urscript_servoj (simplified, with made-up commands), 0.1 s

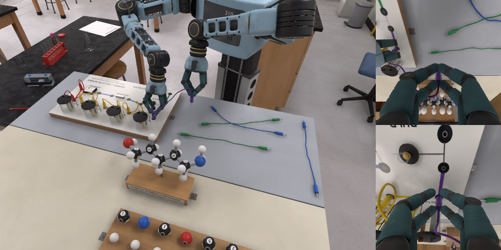R joints 84 35 -104 111 62 -68 -31, 461 -71 912, 28 9 -95, -41 91 -4, 6, tips 19 -12 130, 19 10 130, -19 12 130, -19 -12 130. L joints 120 28 -112 127 -89 78 -151, 385 80 1047, 28 13 -95, -41 91 0, 0, tips 19 5 130, 19 -5 130, -19 -8 131, -19 9 131. Torso joints 749. Base. Camera 954 539 1585, -54 -46 -70, -66 75 2
right: servoj([1.4656, 0.6144, -1.8184, 1.9410, 1.0879, -1.1790, -0.5464])
right: rq_move(240)
right: set_thumb([0.019, -0.012, 0.130])
right: set_index([0.019, 0.010, 0.130])
right: set_middle([-0.019, 0.012, 0.130])
right: set_ring([-0.019, -0.012, 0.130])
left: servoj([2.0988, 0.4823, -1.9568, 2.2117, -1.5453, 1.3528, -2.6269])
left: rq_move(255)
left: set_thumb([0.019, 0.005, 0.130])
left: set_index([0.019, -0.005, 0.130])
left: set_middle([-0.019, -0.008, 0.131])
left: set_ring([-0.019, 0.009, 0.131])
set_torso([0.749])
set_base([0.000, 0.000, 0.0000])

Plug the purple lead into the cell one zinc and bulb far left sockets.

right: servoj([1.4754, 0.6196, -1.8116, 1.9546, 1.1024, -1.1939, -0.5455])
right: rq_move(210)
right: set_thumb([0.019, -0.018, 0.131])
right: set_index([0.019, 0.018, 0.131])
right: set_middle([-0.019, 0.021, 0.131])
right: set_ring([-0.019, -0.020, 0.131])
left: servoj([2.1006, 0.4831, -1.9556, 2.2158, -1.5449, 1.3536, -2.6235])
left: set_thumb([0.019, -0.005, 0.125])
left: set_index([0.019, 0.012, 0.121])
left: set_middle([-0.019, 0.011, 0.122])
left: set_ring([-0.019, -0.011, 0.121])
set_base([0.000, 0.000, -0.0002])
